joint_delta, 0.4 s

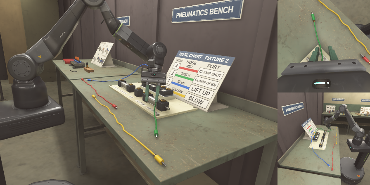R joints 30 52 74 -26 66 -56, 462 -406 84, -34 -27 -90, -63 78 1, 32. Torso joints 488. Base. Camera -108 -986 356, 62 73 -29, 77 -64 3

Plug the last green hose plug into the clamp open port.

R552564534241496570500 B500500500
